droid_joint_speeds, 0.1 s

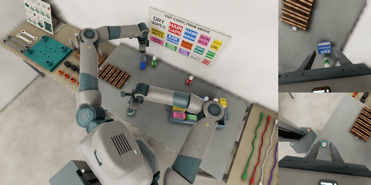R joints 91 -9 -88 114 -86 71 -6, 284 230 963, -21 27 -94, 78 63 0, 42. L joints 111 55 -123 83 -76 76 -23, 648 480 933, 0 0 -100, 71 70 0, 80. Torso joints 673. Base. Camera 116 -85 1890, 27 33 -90, 73 -68 -3

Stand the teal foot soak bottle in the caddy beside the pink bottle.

[-0.01, 0.03, -0.01, 0.03, -0.01, 0.00, 0.00, 0.67, 0.00, -0.01, 0.00, 0.01, 0.00, 0.00, 0.02, 0.38, 0.000, 0.000, 0.000, 0.00]
